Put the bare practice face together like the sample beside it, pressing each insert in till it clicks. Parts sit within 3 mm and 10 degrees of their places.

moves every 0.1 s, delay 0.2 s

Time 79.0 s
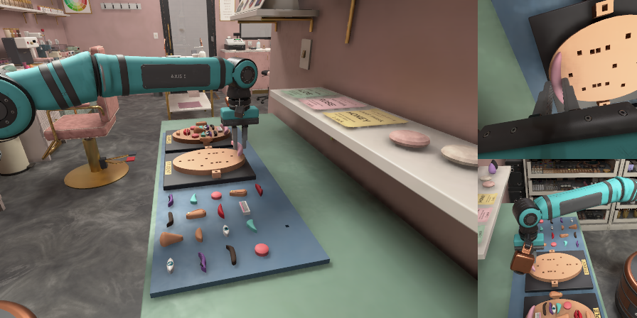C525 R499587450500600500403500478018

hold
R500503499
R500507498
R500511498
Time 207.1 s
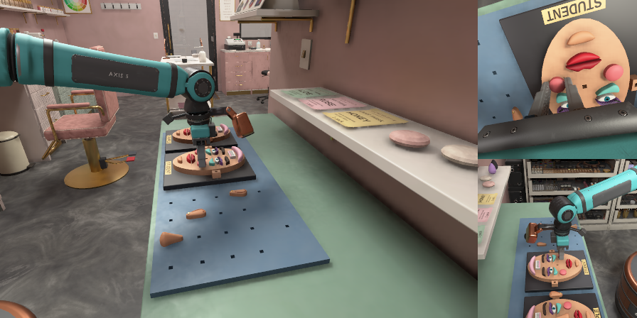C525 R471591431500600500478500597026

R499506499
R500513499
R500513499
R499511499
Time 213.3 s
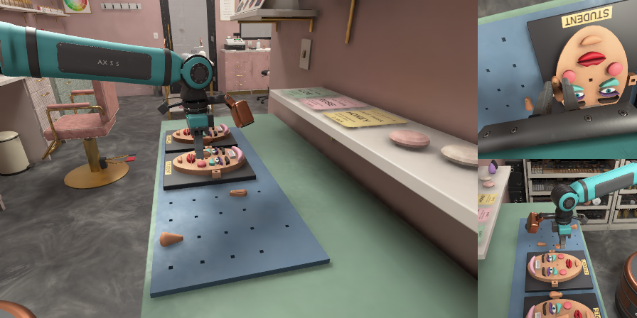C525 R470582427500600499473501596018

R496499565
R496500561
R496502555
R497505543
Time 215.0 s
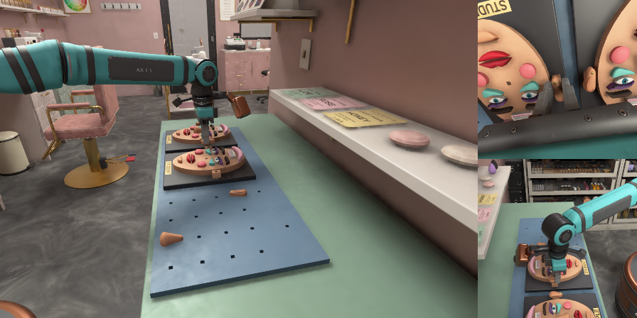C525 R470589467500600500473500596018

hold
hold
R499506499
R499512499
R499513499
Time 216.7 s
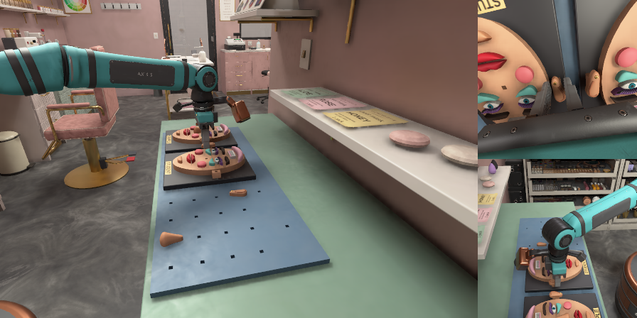C525 R470592467500600500473500596024

R510479475500501500506
R517486460500502500500
R522491450
R524496444500502500500
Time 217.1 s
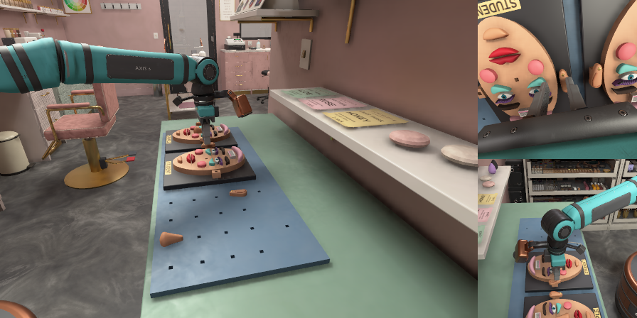C525 R472586462500600500473500596030

R525497442500503500500
R526498442500503500500
R526498441500503500500
R526498441500502499500
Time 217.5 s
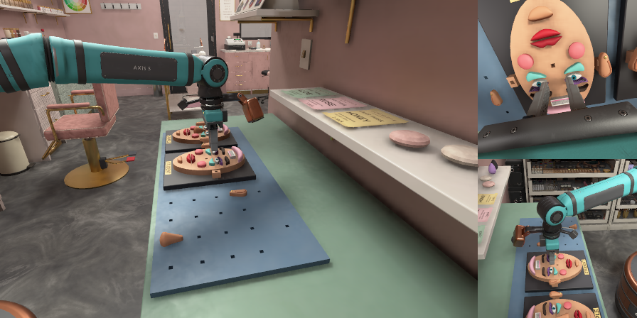C525 R480585443500600500476500597030

R526499441500502499500
R525500441500502499500
R525502443500503500500
R521510450
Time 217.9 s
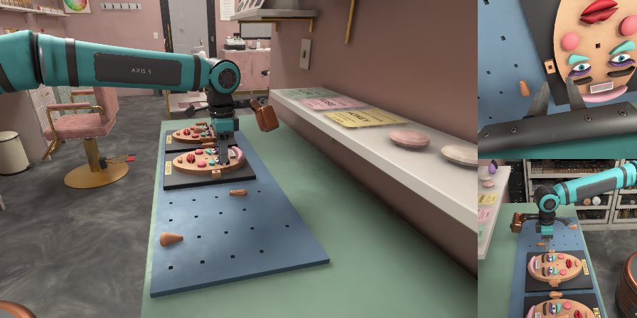C525 R488585422500600500479500598030

R517519459499502500500
R511524473
R506523484499502499500
R502514494500501500500
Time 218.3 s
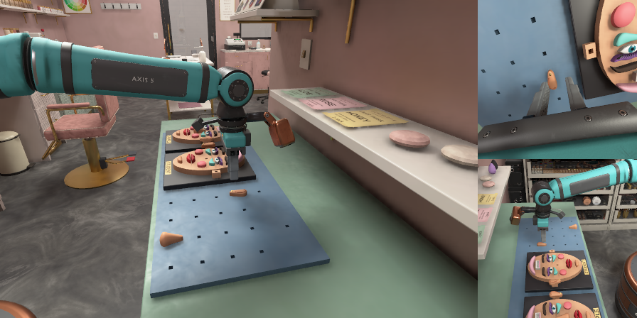C525 R495590406500600500482500598030

R500507497
hold
hold
R499498499
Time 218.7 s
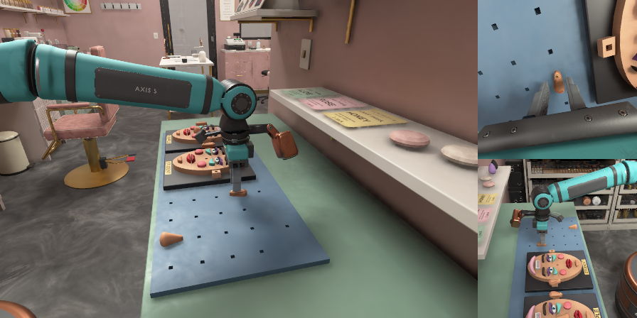C525 R496595403500600500483500599030

R499499499
R499505499
R499513499
R499516500
R499514500
R499507499
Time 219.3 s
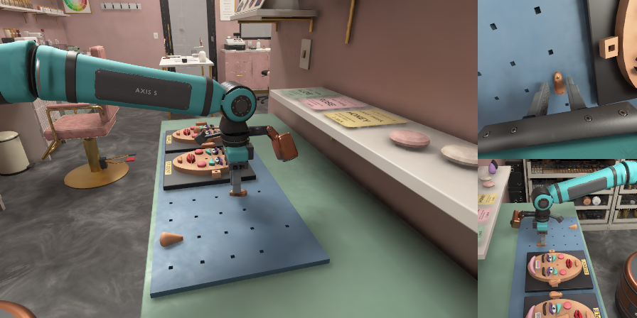C525 R496597403500600500483500599030

hold
hold
hold
R500499500500500499470
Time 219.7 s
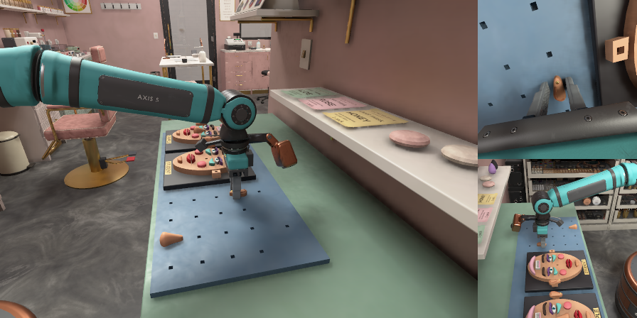C525 R496601403500600500483500599030

hold
R499498499
R499498499
hold
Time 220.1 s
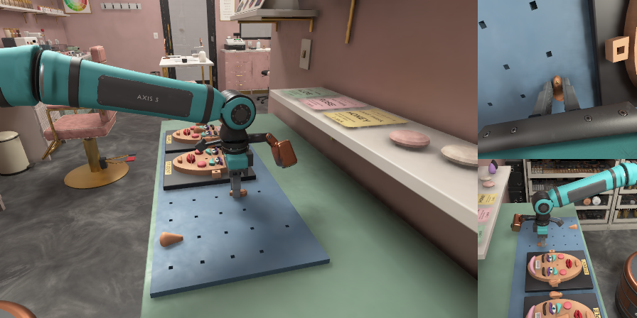C525 R496601403500600500483500598018

hold
R499489499
R499478499
R496465501
R492459506
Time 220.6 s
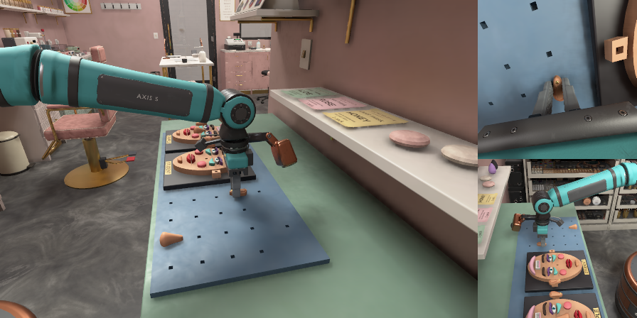C525 R496599403500600500483500598018

R482459517
R473463527
R465477534
R465491534
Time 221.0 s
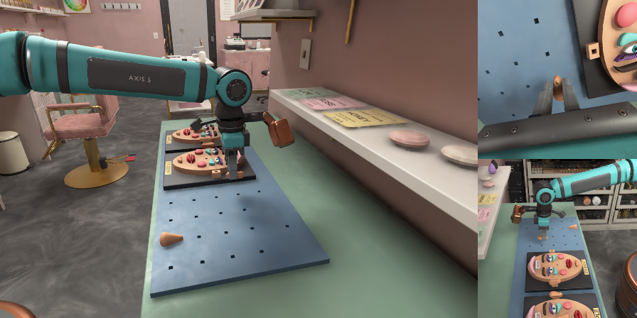C525 R493586407501600500483500599018

R470503528
R478508520
R488506510
R494503504
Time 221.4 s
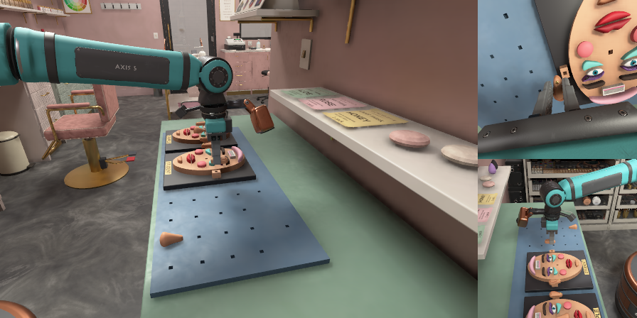C525 R482583419501600500483501598018

hold
hold
hold
R499506499
R499514499
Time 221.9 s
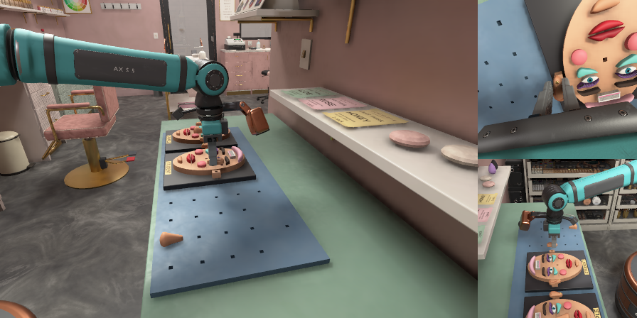C525 R480585421500600500483500599018

R500518499
R500514499
R499507499
R499502499
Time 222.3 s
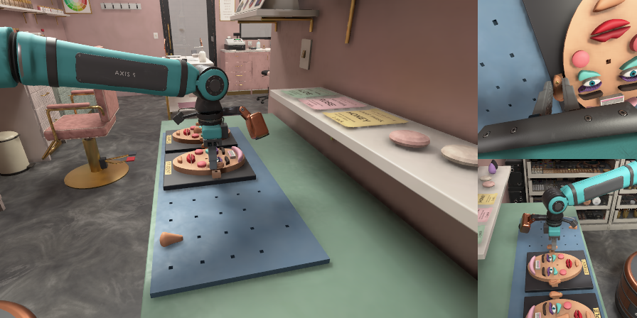C525 R480589421500600500483500598018

hold
hold
R499506499
R499513499
R499513499
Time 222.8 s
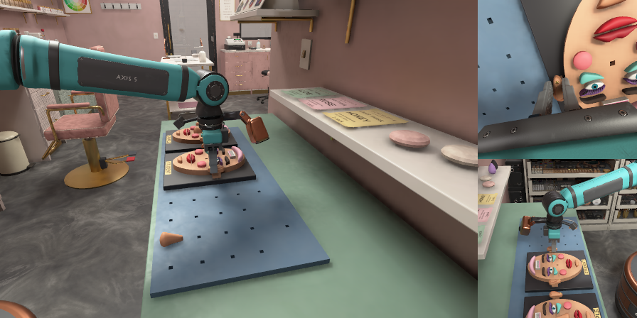C525 R480591421500600500483500598018

R499510499500500501500
R499505499
R499500499500500502510
R499499499500500501506
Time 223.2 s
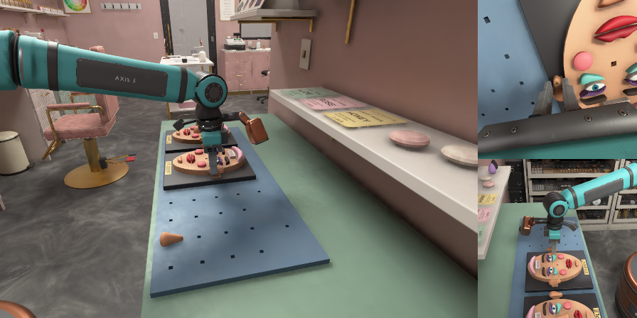C525 R480592421502600500483500599018

hold
R499497499500500500500
hold
hold
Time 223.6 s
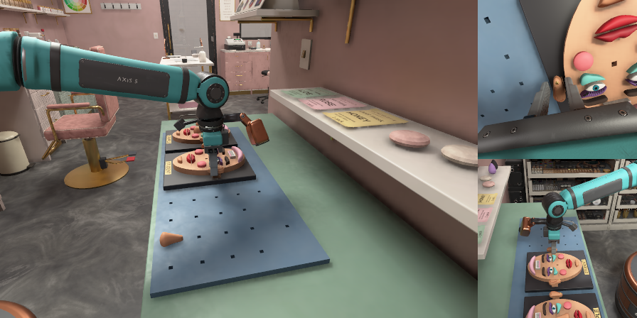C525 R480593421500600500483500599028

hold
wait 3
R499490499
R499482498500499500500
R497478492500492500500
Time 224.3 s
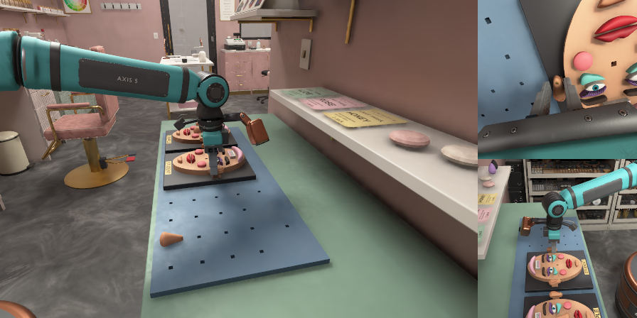C525 R480592421500600500483500599024

R495482485500484500534
R493487476500478500500
R492491469500476500500
R491494463500476500500
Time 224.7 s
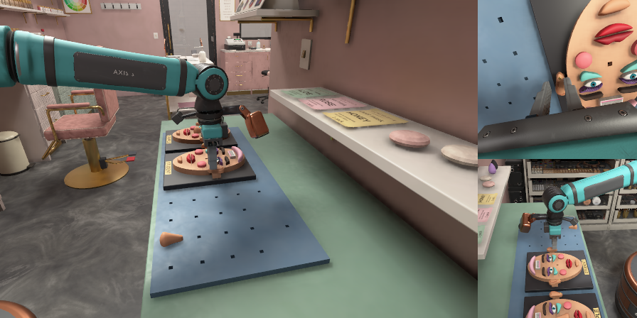C525 R480587419500600500475500597032

R490496460500476500500
R489498459500476500500
R489498458500476500500
R489498458500476500500
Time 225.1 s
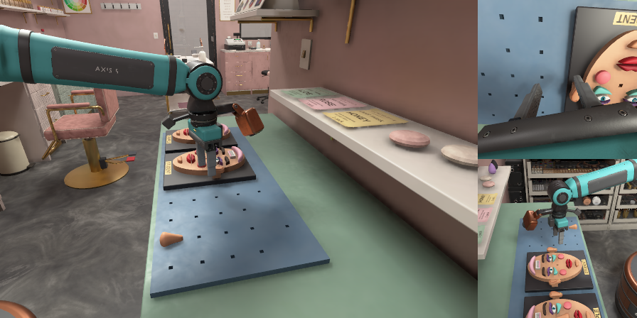C525 R477585407500600500448500585058

R489499458500476500500
R489499458500476500500
R489500458500476500500
R489501458500476500500
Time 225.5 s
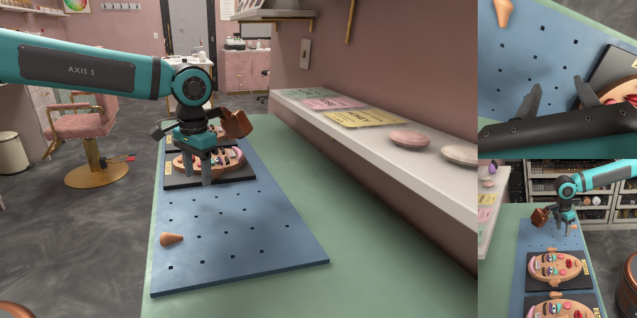C525 R473585393500600500425500567058

R489502459500476500500
R489504459500476500500
R489506460500476500500
R490508462499476500500
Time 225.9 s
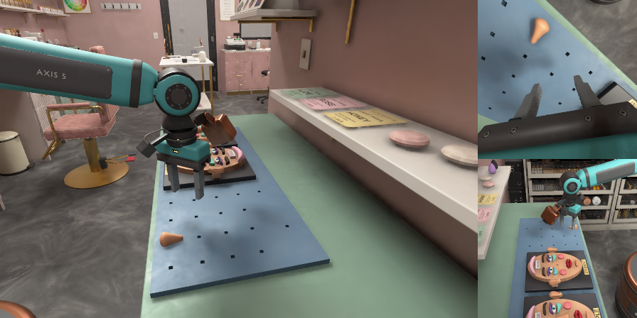C525 R469585379500600501409500542058

R491509466499476500500
R492511471499476500500
R493512477500476500500
R495511484500476500500
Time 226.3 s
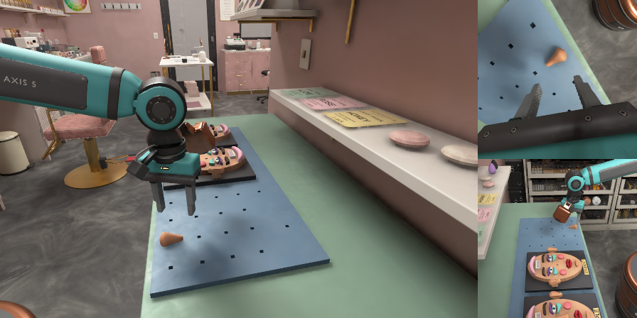C525 R465588366500600500401500514058

R497510490500477500500
R498507496500484500500
hold
R499500499
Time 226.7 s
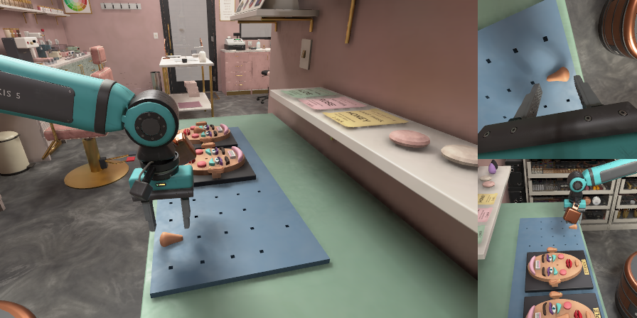C525 R463593360500600501401500484058

hold
hold
R499507500
R499515500
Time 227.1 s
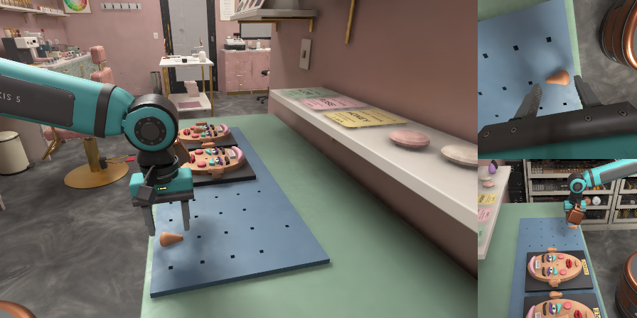C525 R463594359500600501403500477058

R499519500
R500516500
R499509500
hold
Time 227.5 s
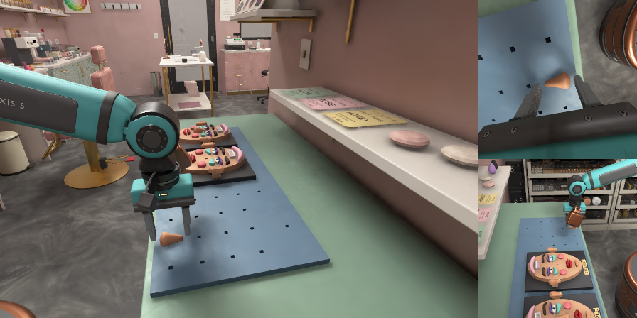C525 R463598359500600501403500478058

hold
hold
hold
hold
hold
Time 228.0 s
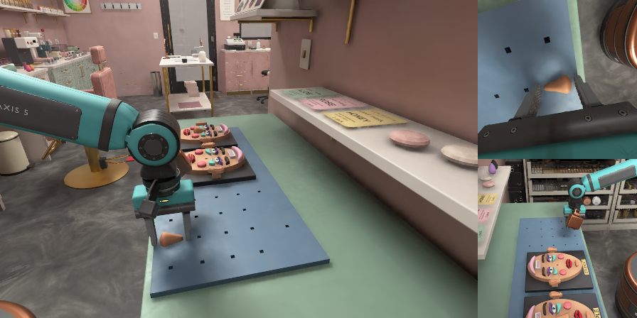C525 R463601359500600501403500478058

R500499500
hold
hold
R499499500
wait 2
R499499500500500500460
R499499500500500500460
R499499500500500500460
R499498500500500500490
